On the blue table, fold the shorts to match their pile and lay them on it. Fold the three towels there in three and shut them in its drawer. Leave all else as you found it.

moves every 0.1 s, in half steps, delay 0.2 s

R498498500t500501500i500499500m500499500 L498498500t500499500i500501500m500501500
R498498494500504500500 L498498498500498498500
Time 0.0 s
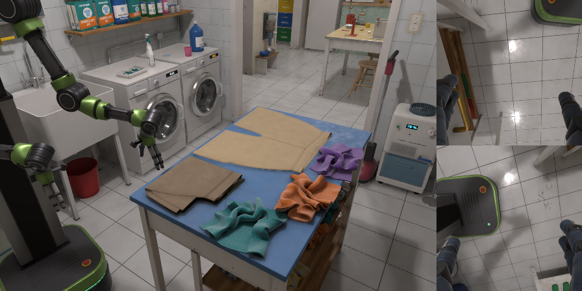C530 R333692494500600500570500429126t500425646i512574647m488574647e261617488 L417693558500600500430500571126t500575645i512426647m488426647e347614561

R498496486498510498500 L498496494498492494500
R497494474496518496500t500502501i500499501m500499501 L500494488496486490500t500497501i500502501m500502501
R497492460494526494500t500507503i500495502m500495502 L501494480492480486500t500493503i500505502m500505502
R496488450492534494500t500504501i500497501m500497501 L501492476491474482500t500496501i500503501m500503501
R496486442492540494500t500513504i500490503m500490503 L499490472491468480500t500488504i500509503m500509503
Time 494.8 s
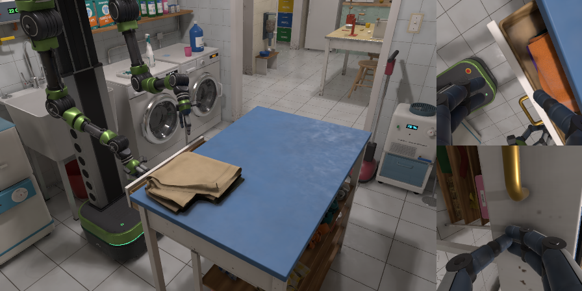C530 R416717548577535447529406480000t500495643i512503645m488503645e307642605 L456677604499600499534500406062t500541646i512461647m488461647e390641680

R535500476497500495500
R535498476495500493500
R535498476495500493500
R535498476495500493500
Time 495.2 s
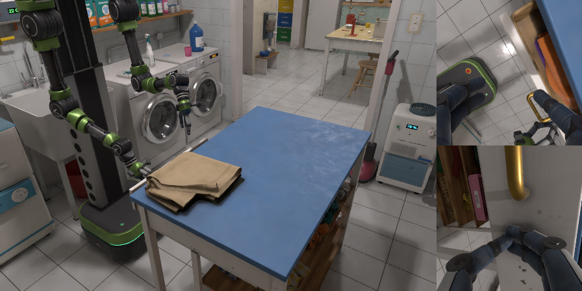C530 R422717545578532446526405482000t500495643i512503645m488503645e313642602 L456677604499600499534500406062t500541646i512461647m488461647e390641680

R535498476m500502501
R536498478498500497500
R536498478
R536498478499500498500
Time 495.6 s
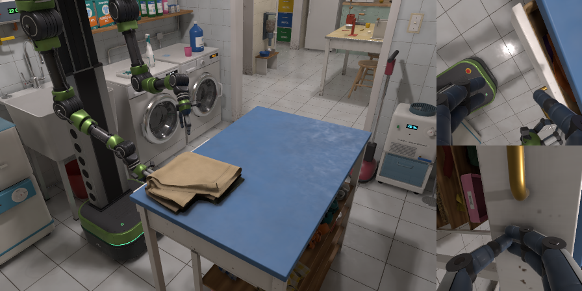C530 R428717540579528445523404484000t500495643i512503645m488503645e320642599 L456677604499600499534500406062t500541646i512461647m488461647e390641680

R535498476
R536496475499500498500
R536496475
R536496478499500498500
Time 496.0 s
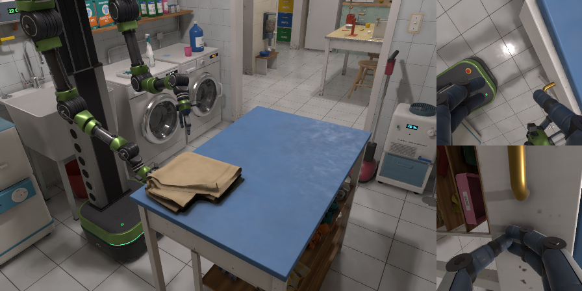C530 R433717537579527445522404485000t500495643i512503645m488503645e326641596 L456677604499600499534500406062t500541646i512461647m488461647e390641680

R532496480
R529496482
R524496486
R519496489
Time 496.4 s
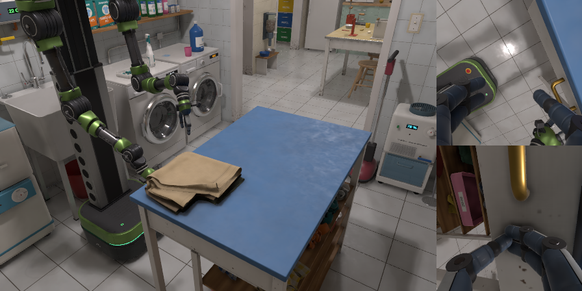C530 R438717533579526445522403485000t500495643i512503645m488503645e332640593 L456677604499600499534500406062t500541646i512461647m488461647e390641680

R514496493
Rm500501501
Ri500502501m500502501
hold
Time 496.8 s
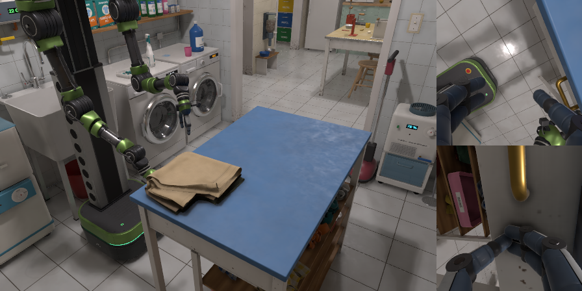C530 R440717532579526445522404485000t500495643i512503645m488503645e334640592 L456677604499600499534500406062t500541646i512461647m488461647e390641680

hold
R495498503 L498498504t500501500i500499500m500499500
R482498512 L496496508t500502500i500497500m500498500
R461496524501500502500t500498501i500504502m500504502 L495494513
R441496538t500494501i500507501m500507501 L492490517500502500500t500503500i500496500m500497500
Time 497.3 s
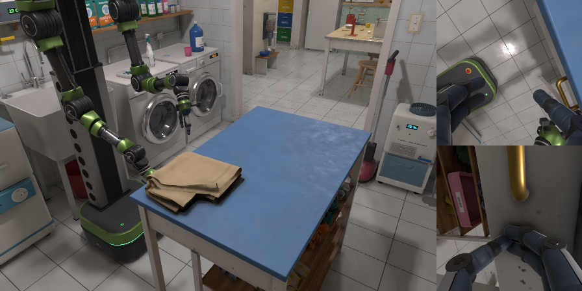C530 R440717532579526445521403485000t500495643i512504645m488504645e333640593 L455677605499600499534500406064t500541646i512460647m488460647e390641681

R429494544502500503500t500491501i500509501m500509501 L490488521m500497500
R427494545t500493501 L489488522t500504500i500497500m500496500
R436494537502498503500t500494501i500506501m500506501 L490488521500502500500
R446494530502500503500t500495500i500506500m500506500 L493490522500504500500t500503500i500497500m500497500
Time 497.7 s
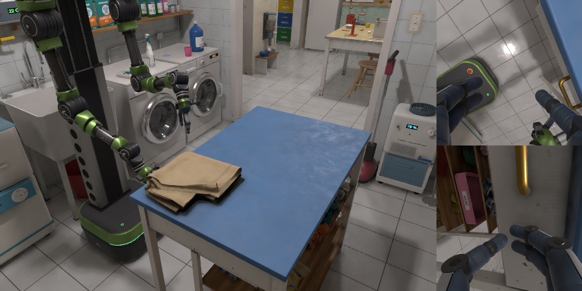C530 R431717537579528445523404484006t500488644i512511646m488511646e325642597 L455675607500600499533500406069t500544646i512457647m488457647e389641682

R457494522502500503500t500495500 L495490521
R462494519502500503500t500496500i500504500m500504500 L495490521500504500500t500503500i500497500m500497500
R464492515502500503500t500497501i500504500m500504500 L496490522500504500500t500502500
R467490513502500503500t500496501i500505500m500505500 L496490522500506500500t500503500i500497500m500497500
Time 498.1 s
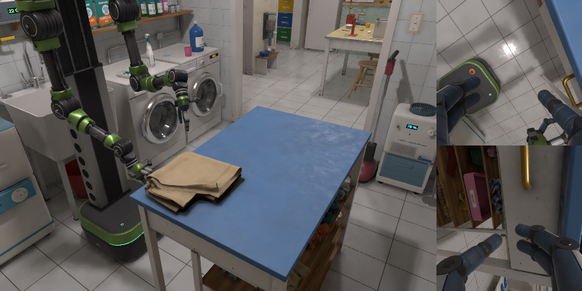C530 R422716542578531446525405483018t500482645i512517647m488517647e315642602 L454674610500600499532499405076t500547646i512454647m488454647e387641684

R469488512502500503500t500496500 L498492521
R471488510503500505500t500496500i500504500m500503500 L498492521500506500500t500503500i500497500m500497500
R474486508t500496500i500504500m500504500 L498492521
R473486506503500505500t500496500i500504500m500504500 L498492521500506500500t500502500i500497500m500497500
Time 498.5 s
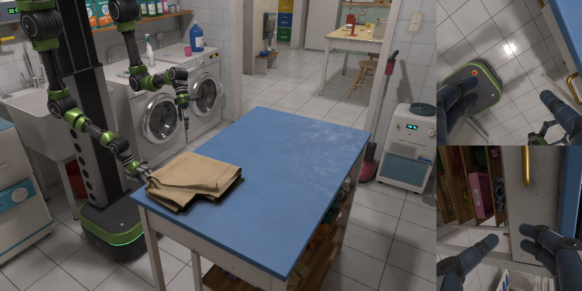C530 R417715544578533446527406481027t500477646i512522647m488522647e309642604 L453672614499600499529499404081t500550646i512451647m488451647e386642685

R475486505t500495500i500505500m500505500 L498492521
R476484504503500505500 L498490521500504500500t500503500i500497500m500497500
R477484506t500495500i500505500m500505500 L499490523502504499500t500502500m500498500
R479484505502500503500 L500492522502506499500t500503500i500497500m500497500
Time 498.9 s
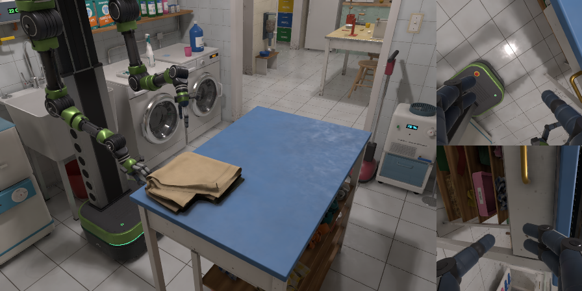C530 R412712545577536447530407479039t500471646i512527647m488527647e304641607 L453671617499600499526499403087t500553646i512448647m488448647e385642687

R478484503502500503500t500495500i500505500m500505500 L500492522m500498500
R480484502503500505500 L499492520500504500500t500503500i500497500m500497500
R480484502503500505500t500495500i500505500m500505500 L499492520500504500500m500498500
R481482504 L499492520500506500500t500503500i500498500m500497500
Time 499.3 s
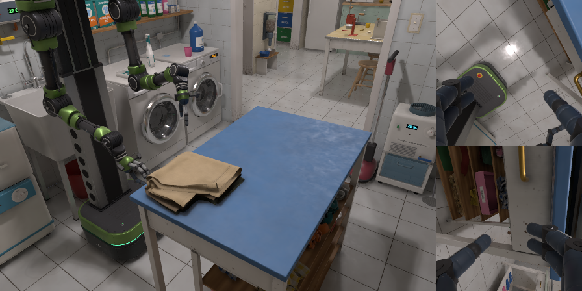C530 R409710546576539448532408478048t500467646i512532647m488532647e302641608 L453670620500600500524500403092t500555646i512446647m488446647e384642688

R479484505502500503500t500495500i500505500m500506500 L500494522m500498500
R479484505502500503500m500504500 L499494520500504500500t500503500i500497500m500497500
R480484502503500505500t500495500i500506500m500506500 L499494520500504500500m500498500
R481484501m500504500 L498492518500504500500
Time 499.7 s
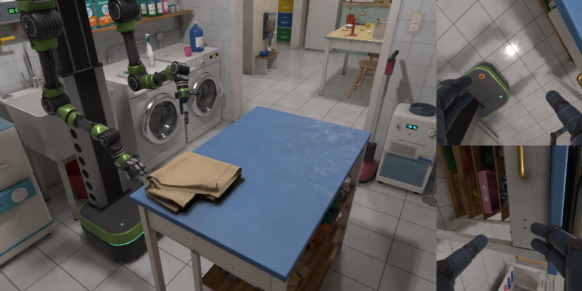C530 R406708546575541448534409476058t500462646i512537647m488537647e299640610 L453669624500600500521500402097t500558646i512444647m488443647e383642688

R487488502502500503500 L499494516500504500500
hold
hold
hold
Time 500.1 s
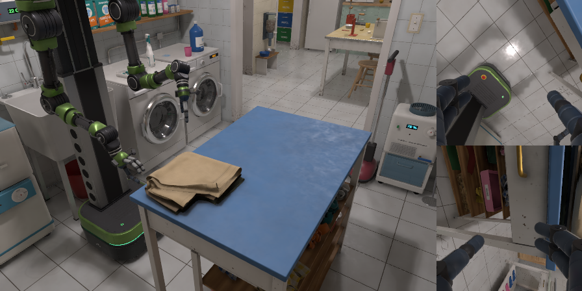C530 R404706546574544449536410475066t500458646i512541647m488541647e297640612 L453668626500600500519500402101t500560646i512442647m488442647e383642689

R491494501t500497500i500503500m500503500 L499498506500502500500t500501500i500499500m500499500
R485490503501500502500t500496500i500504500m500504500 L499496513t500502500i500497500m500497500
R481486504502500503500t500495500i500505500m500505500 L498494518500504500500
R481484504503500505500m500504500 L498492521500504500500t500503499i500497499m500497499
R481486504t500495500i500505500m500505500 L499492520500506500500
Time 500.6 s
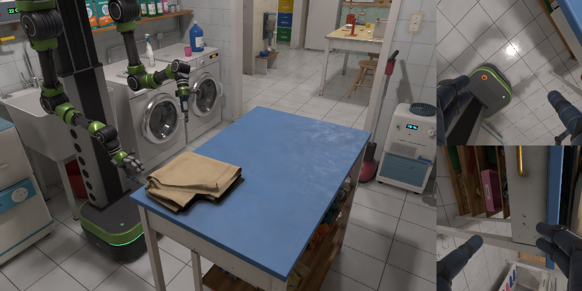C530 R403705546574544449537410475070t500456646i512543647m488543647e297640613 L453668627500600500518500402103t500561646i512441647m488441647e383642689

R481486504502500503500m500504500 L498494518t500503500i500498500m500497500
R480486502502500503500t500495500i500505500m500505500 L498494518500506500500i500498500m500498500
R480484502502500503500t500496500i500504500m500504500 L498494518t500502500i500498500m500498500
R480482502503500505500t500495500i500505500m500505500 L499494520500506500500
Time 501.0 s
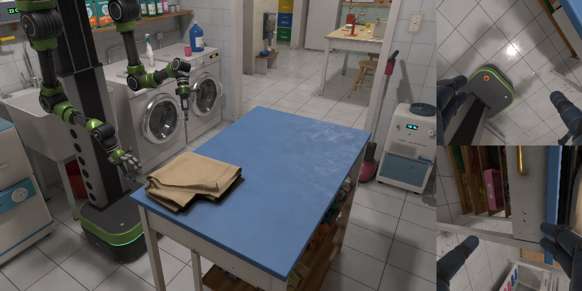C530 R400703547573547450539412473081t500450646i512549647m488549647e295639614 L453667630500600499515499401109t500564645i512438647m488437646e382642690

R481484504t500496500i500504500m500504500 L499494520t500502500i500497500m500498500
R481484504503500505500t500495500i500505500m500505500 L499494520500506500500i500498500m500498500
R481484504t500495500i500505500m500505500 L499494520t500503500i500497500m500497500
R482484502502500503500t500495500i500505500m500505500 L498494518500504500500t500502500
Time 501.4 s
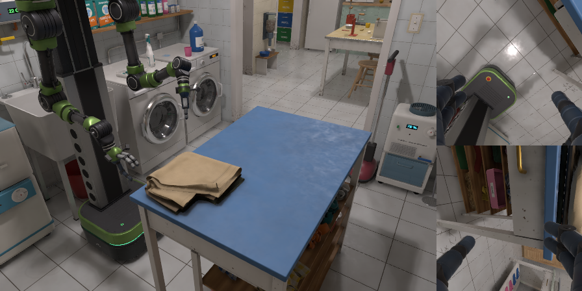C530 R396700547572550451541413472091t500445646i512554647m488554647e293638616 L453666633500600499512499401113t500566645i512435647m488436646e381642691

R482484502502500503500t500496500i500505500m500505500 L498494518500504500500t500502500i500498500m500498500
R482484502502500503500t500495500i500505500m500505500 L496494519500506500500
R481484501503500505500t500495500i500505500m500505500 L498494518t500502500i500498500m500498500
R481484501t500495500i500504500m500504500 L498494518500506500500
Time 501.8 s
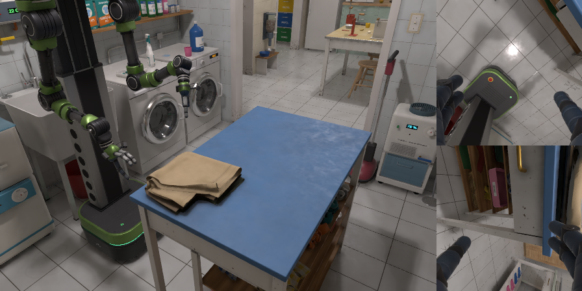C530 R394698548571552452543415471103t500439646i512560647m488560647e292638618 L453665636500600499510499400120t500569645i512432647m488432646e381642691

R483482500502500503500t500495500i500505500m500505500 L498494518t500502500i500498500m500497500
R484482501502500503500 L498494518500506500500t500502500
R484482501502502503500t500496500i500505500m500505500 L500494517t500503500i500498500m500498500
R484484501503502505500t500497500 L500494517500506500500t500502500
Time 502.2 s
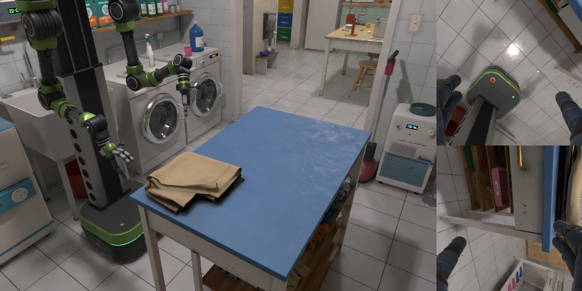C530 R391696548569554453545416469116t500433646i512566647m488566647e291637619 L453665639500600499507499400124t500571645i512430646m488430646e380642691

R486484500t500496500i500504500m500504500 L498496518t500502500i500498500m500499500
R486484500502500503500t500497500 L500496517500504500500
R487486499502500503500t500497500i500502500m500503500 L499496516500504500500i500499500m500499500
R488488501 L499496513
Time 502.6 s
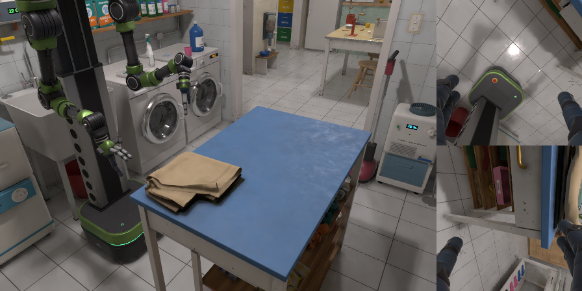C530 R388693548568557453546418467126t500428646i512572647m488571647e291637620 L453664642500600499504499400126t500574645i512427646m488427646e380642691

R493490500i500501500
R494494502501500502500 L499498506
hold
hold
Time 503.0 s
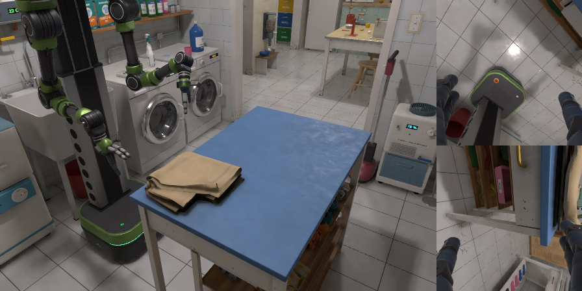C530 R387691548567558454548419467126t500425646i512574647m488575647e291637621 L453663644499600499502499400126t500575645i512426646m488426646e380642692

hold
hold
hold
hold
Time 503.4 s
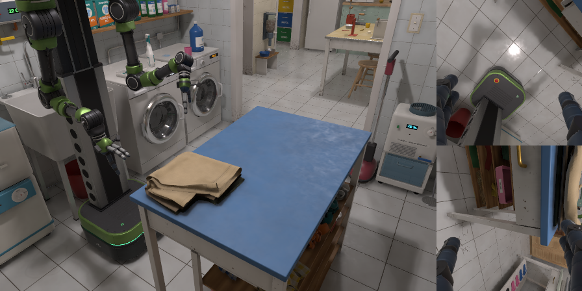C530 R386691548567559454548419466126t500425646i512574647m488575647e291637621 L453663644499600499502499400126t500575645i512426646m488426646e380642692

hold
hold
hold
hold
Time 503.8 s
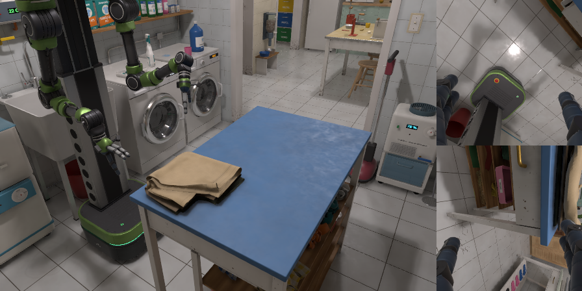C530 R386691548567559454548419466126t500425646i512574647m488575647e291637621 L453663644499600499502499400126t500575645i512426646m488426646e380642692

hold
hold
hold
hold
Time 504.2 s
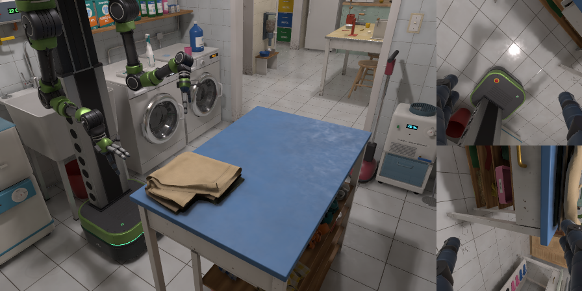C530 R386691548567559454548419466126t500425646i512574647m488575647e291637621 L453663644499600499502499400126t500575645i512426646m488426646e380642692

done
